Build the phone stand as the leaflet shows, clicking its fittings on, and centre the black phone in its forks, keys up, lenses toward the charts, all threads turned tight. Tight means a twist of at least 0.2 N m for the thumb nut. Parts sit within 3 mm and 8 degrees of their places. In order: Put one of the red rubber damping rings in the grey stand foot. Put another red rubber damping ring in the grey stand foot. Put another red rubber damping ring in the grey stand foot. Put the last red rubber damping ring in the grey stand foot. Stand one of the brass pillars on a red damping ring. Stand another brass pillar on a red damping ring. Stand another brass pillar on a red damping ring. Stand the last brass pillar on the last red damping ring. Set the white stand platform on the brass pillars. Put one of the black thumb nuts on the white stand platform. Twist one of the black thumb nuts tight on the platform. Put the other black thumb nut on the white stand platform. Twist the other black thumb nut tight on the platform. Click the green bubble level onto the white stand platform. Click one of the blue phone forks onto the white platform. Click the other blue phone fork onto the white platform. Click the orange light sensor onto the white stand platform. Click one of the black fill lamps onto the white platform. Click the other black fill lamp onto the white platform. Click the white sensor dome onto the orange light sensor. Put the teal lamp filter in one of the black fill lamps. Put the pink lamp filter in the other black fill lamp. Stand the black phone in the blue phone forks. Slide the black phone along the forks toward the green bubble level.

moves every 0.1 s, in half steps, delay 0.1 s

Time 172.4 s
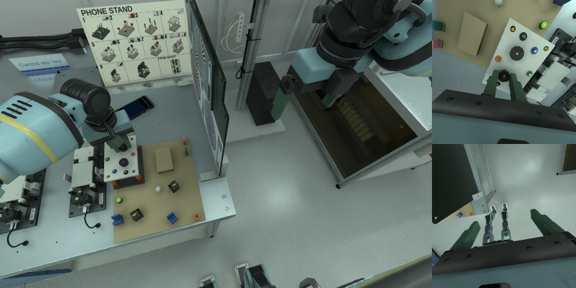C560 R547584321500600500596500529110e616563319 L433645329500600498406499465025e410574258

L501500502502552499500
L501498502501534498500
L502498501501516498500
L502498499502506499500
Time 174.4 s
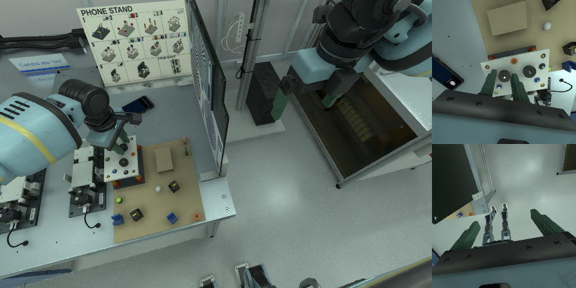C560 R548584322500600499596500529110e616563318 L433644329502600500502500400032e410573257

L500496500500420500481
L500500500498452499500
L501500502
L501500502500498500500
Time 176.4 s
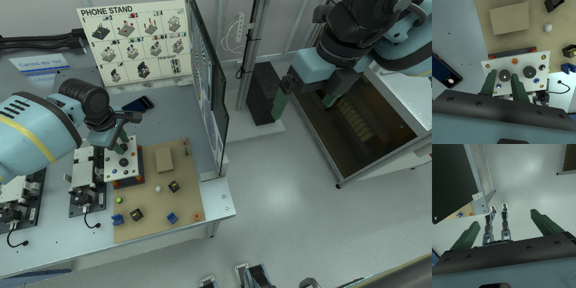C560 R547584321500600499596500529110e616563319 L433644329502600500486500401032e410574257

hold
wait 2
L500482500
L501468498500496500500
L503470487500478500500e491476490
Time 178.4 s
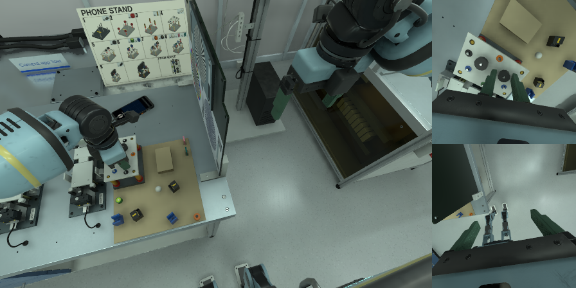C560 R548584321500600499596500529110e616563319 L436644317499600499556499417032e404571250

hold
hold
hold
L500500500502508499500
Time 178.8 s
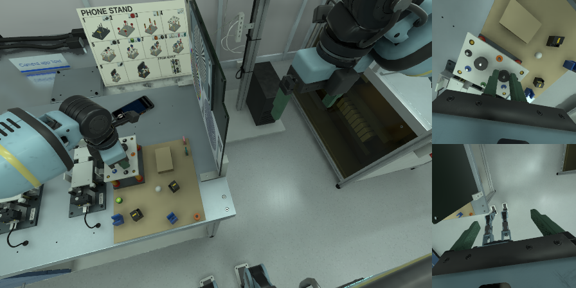C560 R548584321500600499596500529110e616563319 L437644317499600499556499417024e404571250

L500500500502518499500
L500500500500536500500
L500500500500548500500
L499500502500540500500
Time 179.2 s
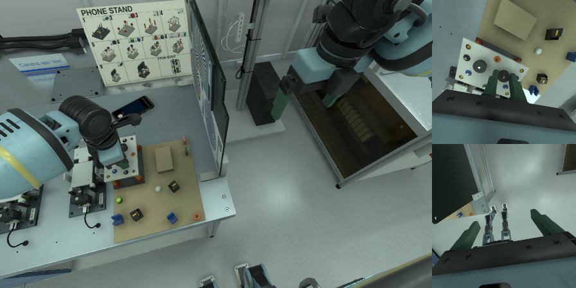C560 R548584321500600499596500529110e616563319 L437644317500600499536499407024e404572250

L499500502502524499500
L499500502502512499500
hold
hold
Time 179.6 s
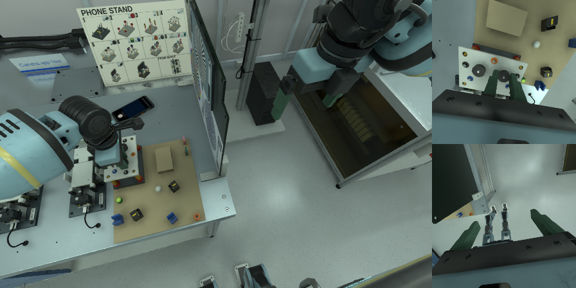C560 R548584321500600499596500529110e616563319 L437644317500600499527499404024e404572250

L500500500500500500500
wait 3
L500500500500500500515
L500500500500500500508
hold
hold
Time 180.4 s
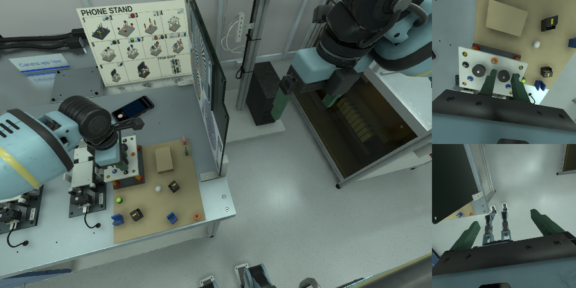C560 R548584322500600499596500529110e616563319 L437644317500600499527499404032e403572250

hold
hold
L498484501500502500500
L497470495501498502494
L492472469501482502500
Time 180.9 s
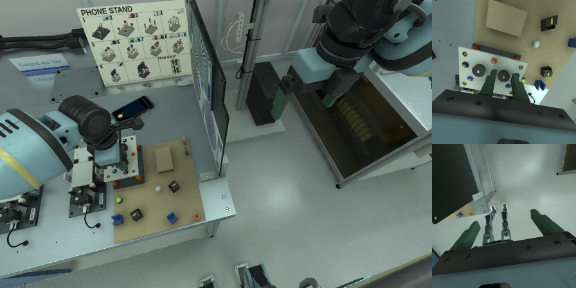C560 R547584322500600499596500529110e616563319 L436642317500600499526499403032e403570249

L484486438500462500500
L475498412499444498500
L472506400499436498500
L480526423500450500500e470504433
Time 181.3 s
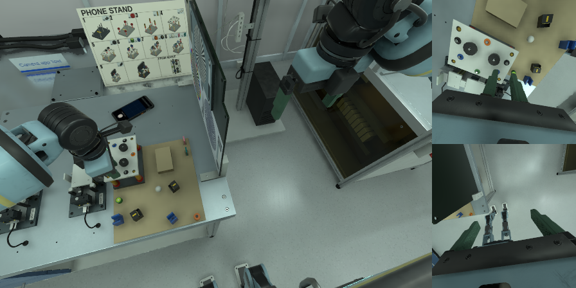C560 R547584322500600499596501529110e616563319 L432640302500600500555500417026e395570234

L489552457500472500500
L496576485
L499588496
L500576500
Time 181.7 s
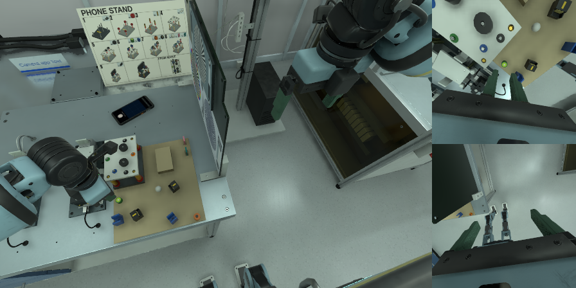C560 R548584322500600499596501529110e616563319 L430652294500600500570500428026e393575231

L500552500500498500500
L500524500
L500508500500500500500
hold
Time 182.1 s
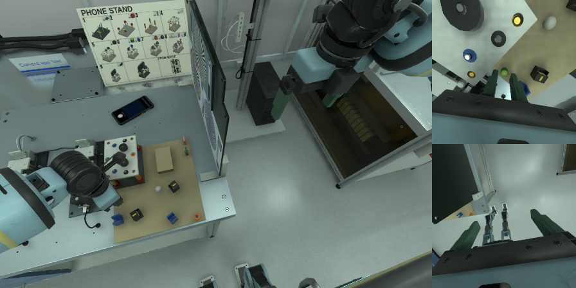C560 R548583321500600500596500529110e616563319 L430661294500600499570500429026e394578232

hold
L502508499
L502516499502502499500
L502522499
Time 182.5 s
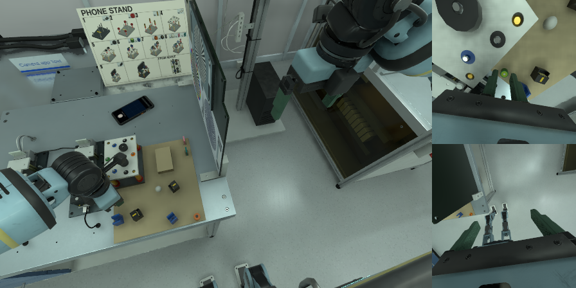C560 R548584321500600499596500529110e616563319 L430663294500600500569500428026e394579232

L499520498500500500483e503502505
L500512500
hold
L499502498
